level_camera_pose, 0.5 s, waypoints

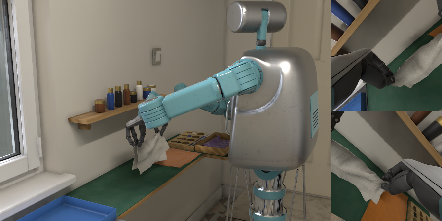R -27 501 1816, 0 100 0, -88 0 47, 0, tips 15 43 123, 25 52 125, 5 53 124. L -130 501 1648, 0 100 0, 88 0 -47, 0, tips 15 -30 124, 20 -43 123, 5 -45 125. Base. Camera 678, 0 21 98, 100 1 0
R493625704500600500412500547000t500500500i500500500m500500500 L467625662500600500588500453000t500500500i500500500m500500500 B500500500

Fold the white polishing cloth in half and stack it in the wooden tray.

R494626702500600500412500547000t503521490i494483492m500493496 L468626660501600499588499453000t501491498i499502499m500501499
